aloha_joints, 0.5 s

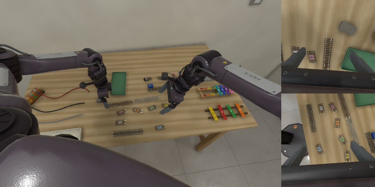R joints 80 5 -98 64 -62 18 -145, 493 105 194, -20 42 -89, 91 42 0, 110. L joints 62 66 -90 85 -63 -9 53, 438 410 92, 0 0 -100, 80 60 0, 110. Torso joints 873. Camera 122 35 773, 52 26 -82, 44 -90 0
[1.078, 1.157, -1.569, 1.482, -1.099, -0.151, 0.933, 1.00, 1.394, 0.094, -1.715, 1.109, -1.076, 0.314, -2.528, 1.00, 0.873]

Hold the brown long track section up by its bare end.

[1.022, 1.099, -1.587, 1.399, -1.025, -0.160, 0.904, 0.46, 1.394, 0.096, -1.714, 1.112, -1.076, 0.312, -2.527, 1.00, 0.873]
